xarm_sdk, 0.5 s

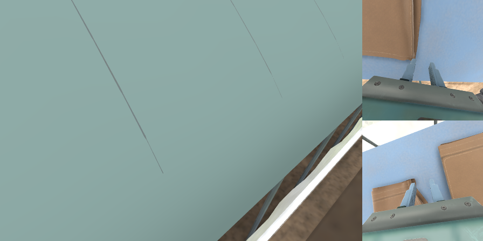R 657 -308 86, 48 -14 -87, -42 -90 -9, 34. L 249 -212 83, -7 -18 -98, -42 -89 19, 34. Base. Camera 839 -1323 1065, -31 69 -66, 90 44 2
right.set_servo_cartesian([656.7, -307.7, 86.0, -174.2, -29.2, -27.8])
right.set_gripper_position(262)
left.set_servo_cartesian([248.7, -212.2, 83.2, 169.1, -0.6, -25.2])
left.set_gripper_position(262)
base.move(0.0, 0.0, 0.0)

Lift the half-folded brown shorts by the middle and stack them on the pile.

right.set_servo_cartesian([623.3, -303.0, 119.6, -175.9, -21.8, -26.2])
left.set_servo_cartesian([267.2, -193.1, 113.5, 170.3, -0.7, -25.2])
base.move(0.1, 0.3, 0.0)
